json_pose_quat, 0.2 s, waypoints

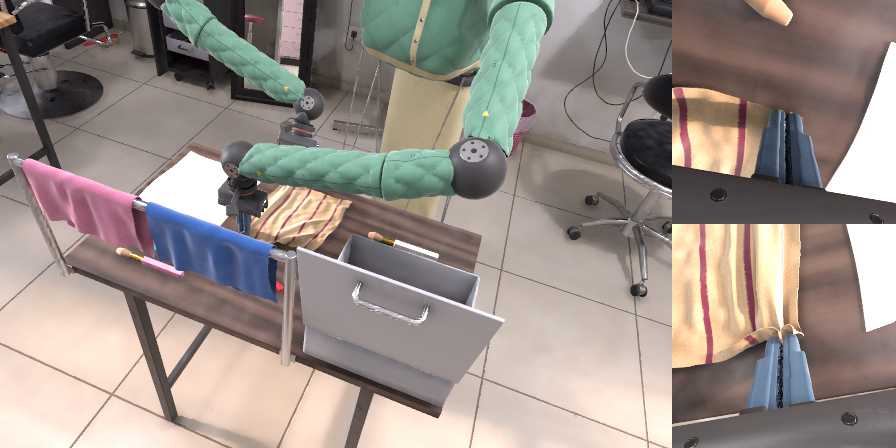R 491 -104 782, 55 17 -82, 28 -96 -1, 2. L 718 -57 778, -1 0 -100, 28 -96 0, 2. Camera 1330 587 1653, -62 -38 -69, -60 80 10
{"right": {"position": [0.491, -0.104, 0.782], "rotation": [0.046, -0.944, -0.135, -0.299], "gripper": 0.002}, "left": {"position": [0.718, -0.057, 0.778], "rotation": [0.001, 0.990, 0.140, -0.003], "gripper": 0.002}}

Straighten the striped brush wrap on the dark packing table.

{"right": {"position": [0.489, -0.104, 0.782], "rotation": [0.046, -0.945, -0.135, -0.296], "gripper": 0.004}, "left": {"position": [0.723, -0.056, 0.779], "rotation": [-0.001, 0.990, 0.144, 0.000], "gripper": 0.004}}
